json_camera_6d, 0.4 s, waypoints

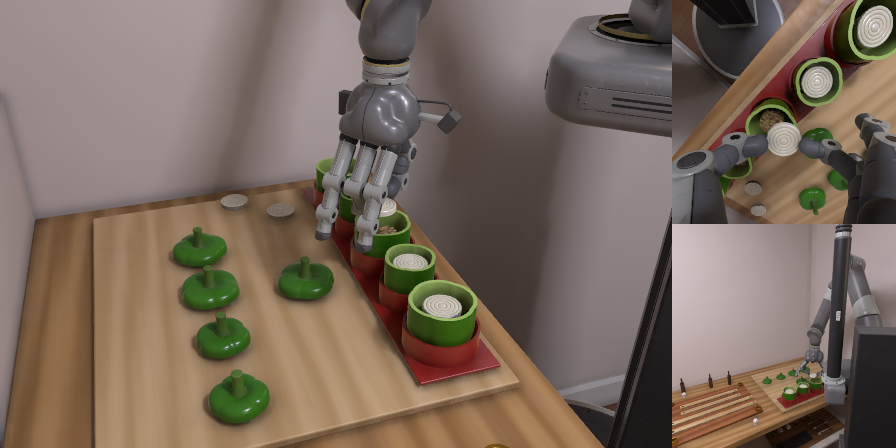R 61 -28 938, -1 88 48, -51 41 -76, 36, tips 0 -31 158, 30 100 174, 0 28 160, -30 101 174. Base. Camera 569, -1 -87 -50
{"arm": {"position": [0.061, -0.028, 0.938], "rotation": [0.860, 0.253, -0.442, -0.510, 0.411, -0.756], "gripper": 0.036, "thumb": [0.000, -0.031, 0.158], "index": [0.030, 0.100, 0.174], "middle": [0.000, 0.028, 0.160], "ring": [-0.030, 0.101, 0.174]}, "base": [0.000, 0.000, 0.000]}

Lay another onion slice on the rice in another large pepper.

{"arm": {"position": [0.067, -0.033, 0.956], "rotation": [0.829, 0.273, -0.488, -0.559, 0.404, -0.724], "gripper": 0.022, "thumb": [0.000, -0.028, 0.156], "index": [0.030, 0.100, 0.173], "middle": [0.000, 0.023, 0.158], "ring": [-0.030, 0.101, 0.174]}, "base": [0.000, 0.000, 0.000]}
